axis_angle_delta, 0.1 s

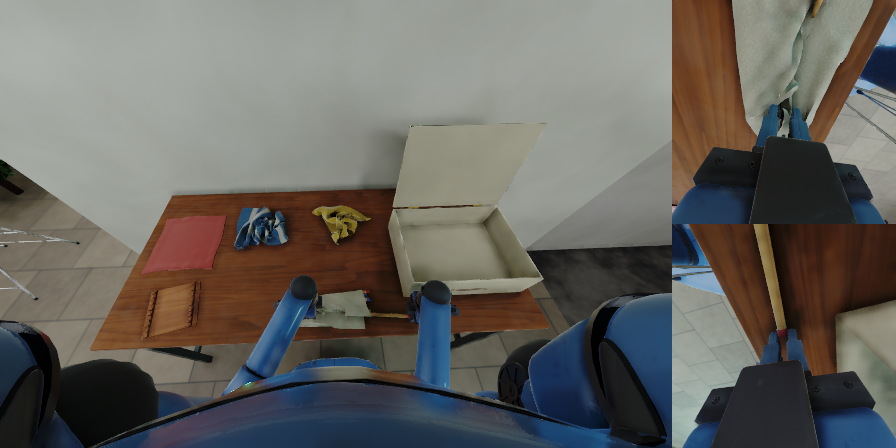R 305 -288 22, 0 0 -100, 100 -8 0, 13. L 336 78 26, 1 0 -100, -100 0 -1, 19. Base. Camera 103 -3 858, 60 -3 -80, -4 -100 0

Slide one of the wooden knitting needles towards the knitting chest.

right position: 0.0 -0.6 0.0; gripper: 0.9
left position: -0.1 0.0 -0.3; rotation: 0.35 0.93 -0.14 0.5; gripper: 1.9
base: 0.0 0.0 0.0
